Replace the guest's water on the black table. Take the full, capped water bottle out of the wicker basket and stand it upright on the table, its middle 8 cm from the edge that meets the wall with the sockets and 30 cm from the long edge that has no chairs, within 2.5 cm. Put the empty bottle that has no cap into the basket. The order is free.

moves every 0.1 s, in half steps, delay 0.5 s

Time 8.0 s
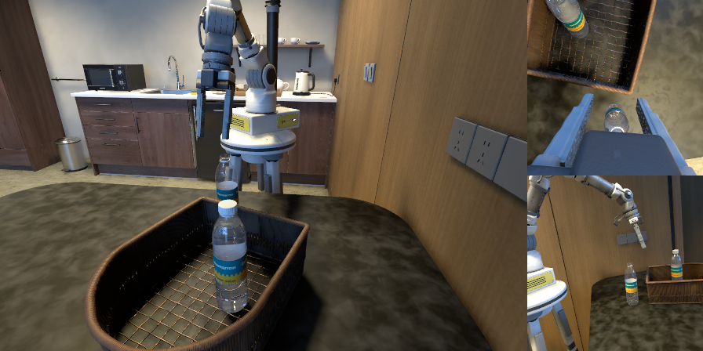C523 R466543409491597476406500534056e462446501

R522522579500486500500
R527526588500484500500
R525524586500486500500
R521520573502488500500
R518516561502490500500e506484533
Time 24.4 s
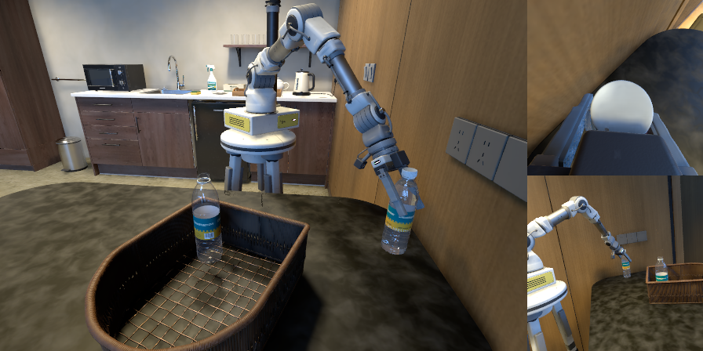C523 R586585394533577445414500449058e525475475

hold
hold
hold
hold
hold
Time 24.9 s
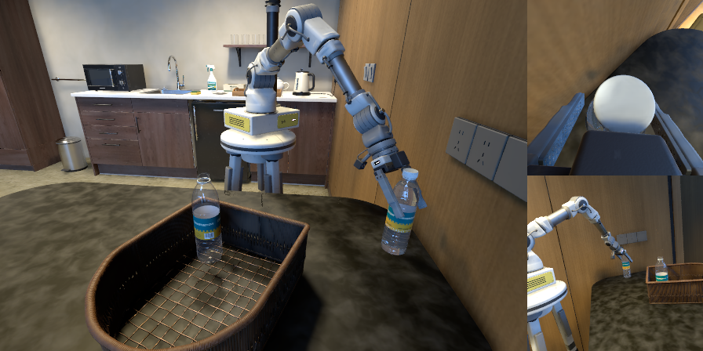C523 R586585395533576445414500449080e525476475

R500500498
hold
hold
hold
R495486511
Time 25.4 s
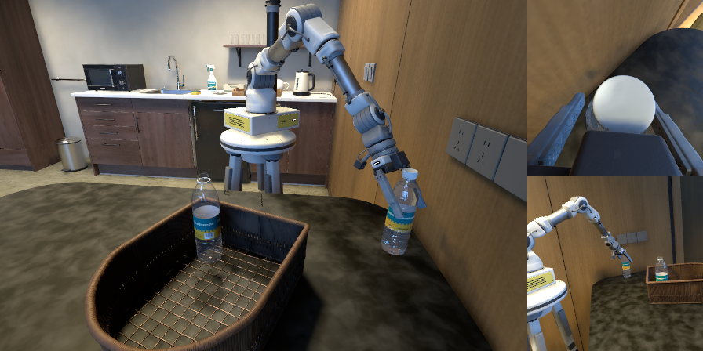C523 R586585395533577445414500449080e525476475

R487468525
R477444539
R469430552
R464418560
R464418560e474412563
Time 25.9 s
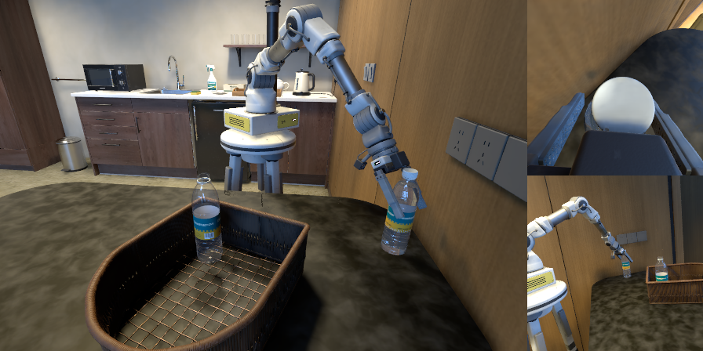C523 R585583396533576445414500449080e524475475

R466420560
R469428554
R475446541
R482464528
R492484515
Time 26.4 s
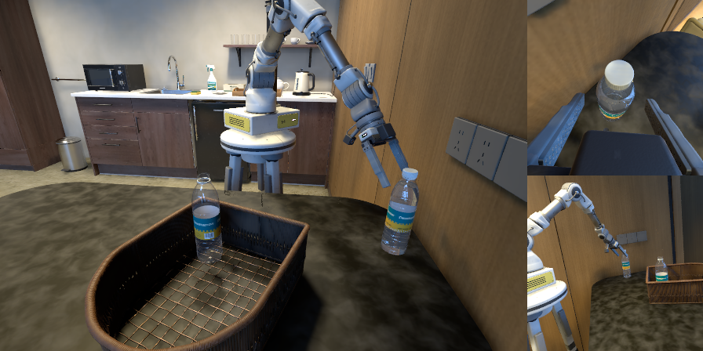C523 R577563410533576444414500449080e514456485

hold
hold
hold
hold
hold
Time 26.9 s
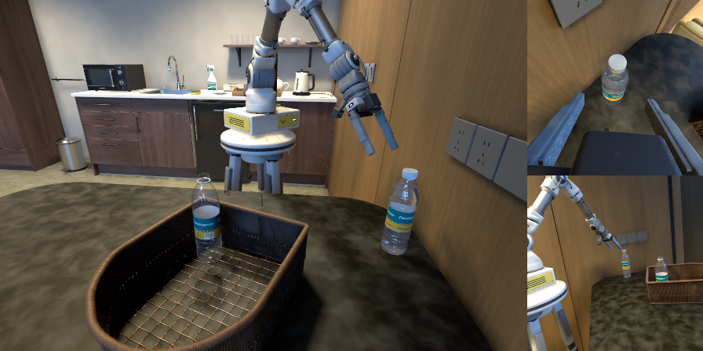C523 R572553418533576444414500449080e511443497

hold
hold
hold
hold
hold
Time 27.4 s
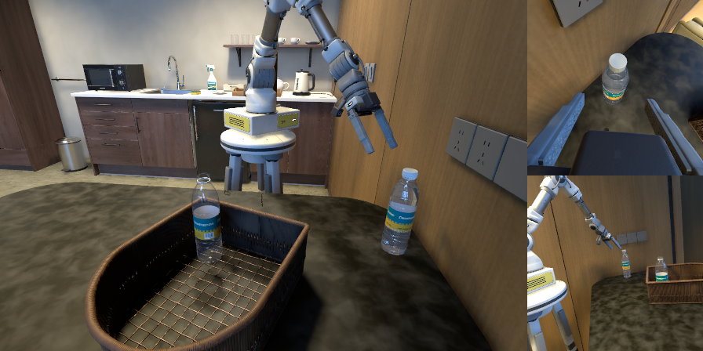C523 R572553418533577445414500449080e511443497

hold
hold
hold
hold
hold
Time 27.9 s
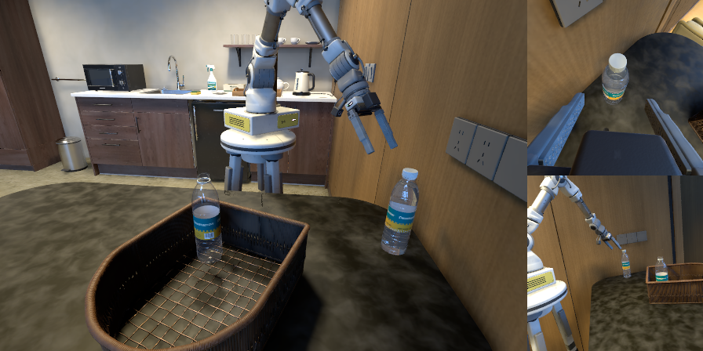C523 R572553418533577445414500449080e511443497

done
